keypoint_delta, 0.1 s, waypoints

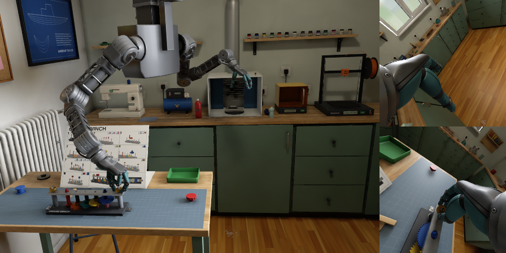R -309 561 1104, -1 100 0, 98 1 -21, 19, tips 12 29 124, 24 63 125, 6 65 125, -10 42 56. L 300 306 1902, 0 100 0, -81 0 58, 96, tips 15 12 123, 21 -106 124, 4 -106 125, -13 -107 122. Base. Camera 660, -1 28 96, 100 5 0

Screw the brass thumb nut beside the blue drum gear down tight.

R501500501517499499482499494t509525491i497487496m499488495r500500500 L500501500 B500500500
